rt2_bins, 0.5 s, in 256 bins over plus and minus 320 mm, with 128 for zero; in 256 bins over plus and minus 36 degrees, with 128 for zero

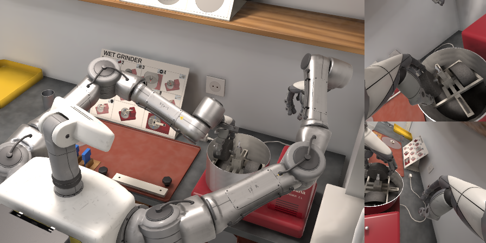R 776 -355 319, 0 0 -100, 53 85 0, 20, tips 16 33 134, 26 69 135, 7 69 135, -11 43 72. L 637 -164 207, 1 -1 -100, -100 -3 -1, 66, tips 12 -9 134, 26 -91 136, 7 -92 135, -11 -46 60. Base. Camera -511 -596 1197, 72 37 -59, 46 -89 1

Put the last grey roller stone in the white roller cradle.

0 128 128 128 128 128 128 207 128 128 128 128 128 128 128 128 128 128 128 128 130 129 115 128 139 137 129 128 128 128 128 128 128 128 128 128 128 128 128 128 128 128
